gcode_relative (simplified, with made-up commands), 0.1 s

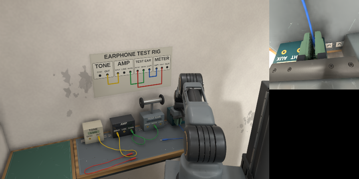R 126 -597 822, 5 -7 -100, 88 47 0, 8. Base. Camera 170 579 1526, 17 -91 -38, -98 -18 -3

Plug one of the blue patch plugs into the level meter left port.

G91 G1 X0.0 Y0.0 Z0.0 A0.0 B0.0 C0.0 S19.4
